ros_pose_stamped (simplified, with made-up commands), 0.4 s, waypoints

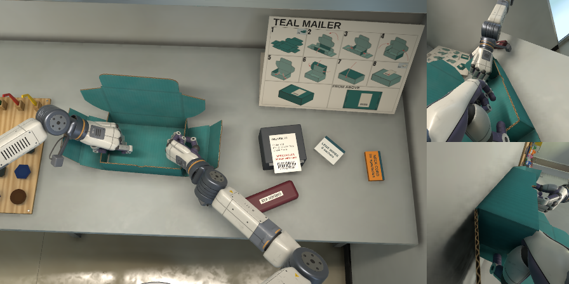R 609 -111 864, 91 -8 -42, 8 100 -2, 0, tips 18 36 106, 20 50 107, 6 46 62, -10 43 56, -22 42 51. L 541 80 887, -1 -12 -99, 4 99 -12, 27, tips 16 -18 106, 16 -76 107, 6 -44 75, -10 -40 66, -21 -40 60. Base. Camera 104 -216 2201, 34 1 -94, 4 -100 0
right_pose: {position: {x: 0.6091, y: -0.1112, z: 0.8637}, orientation: {x: 0.031, y: 0.841, z: -0.030, w: 0.539}}
right_gripper: {position: 0.0000}
right_thumb: {thumb_x: 0.0178, thumb_y: 0.0356, thumb_z: 0.1061}
right_index: {index_x: 0.0196, index_y: 0.0495, index_z: 0.1069}
right_middle: {middle_x: 0.0064, middle_y: 0.0456, middle_z: 0.0621}
right_ring: {ring_x: -0.0101, ring_y: 0.0429, ring_z: 0.0560}
right_little: {little_x: -0.0220, little_y: 0.0419, little_z: 0.0506}
left_pose: {position: {x: 0.5409, y: 0.0803, z: 0.8875}, orientation: {x: -0.019, y: -0.998, z: 0.059, w: 0.003}}
left_gripper: {position: 0.0269}
left_thumb: {thumb_x: 0.0157, thumb_y: -0.0179, thumb_z: 0.1062}
left_index: {index_x: 0.0162, index_y: -0.0760, index_z: 0.1072}
left_middle: {middle_x: 0.0063, middle_y: -0.0435, middle_z: 0.0748}
left_ring: {ring_x: -0.0099, ring_y: -0.0401, ring_z: 0.0664}
left_little: {little_x: -0.0212, little_y: -0.0395, little_z: 0.0598}
base: {forward: 0.0000, left: 0.0000, turn_left: 0.000}

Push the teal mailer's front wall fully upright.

right_pose: {position: {x: 0.6145, y: -0.1149, z: 0.8525}, orientation: {x: 0.030, y: 0.827, z: -0.032, w: 0.561}}
right_thumb: {thumb_x: 0.0197, thumb_y: 0.0502, thumb_z: 0.0982}
right_index: {index_x: 0.0224, index_y: 0.0373, index_z: 0.0973}
right_middle: {middle_x: 0.0066, middle_y: 0.0448, middle_z: 0.0631}
right_ring: {ring_x: -0.0102, ring_y: 0.0431, ring_z: 0.0560}
right_little: {little_x: -0.0216, little_y: 0.0420, little_z: 0.0505}
left_pose: {position: {x: 0.5455, y: 0.0935, z: 0.9391}, orientation: {x: -0.019, y: -0.997, z: 0.078, w: 0.006}}
left_gripper: {position: 0.0288}
left_thumb: {thumb_x: 0.0173, thumb_y: -0.0162, thumb_z: 0.1063}
left_index: {index_x: 0.0160, index_y: -0.0762, index_z: 0.1073}
left_middle: {middle_x: 0.0063, middle_y: -0.0434, middle_z: 0.0744}
left_ring: {ring_x: -0.0108, ring_y: -0.0401, ring_z: 0.0659}
left_little: {little_x: -0.0209, little_y: -0.0396, little_z: 0.0594}
